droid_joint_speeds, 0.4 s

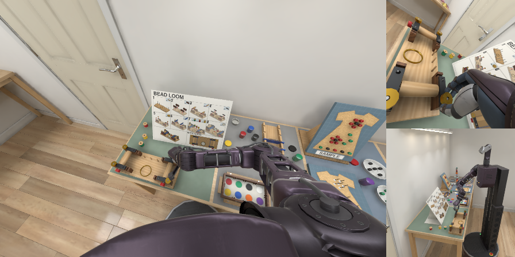R joints 40 27 -86 117 11 -71 60, 366 42 89, 0 0 -100, 85 52 0, 21, tips 13 21 105, 20 56 106, 5 55 105, -8 35 47, -18 35 43. Torso joints 787. Base. Head -8 55. Camera 122 -12 698, 57 -8 -82, -14 -99 0

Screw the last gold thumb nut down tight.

[0.91, 0.10, -0.78, -0.38, 1.53, 1.43, -1.86, 0.58, 0.000, -0.012, 0.000, 0.000, 0.019, 0.000, 0.000, 0.020, 0.000, 0.000, -0.004, 0.009, -0.001, 0.000, 0.006, 0.003, 0.000, 0.000, 0.000, 0.00, 0.00]
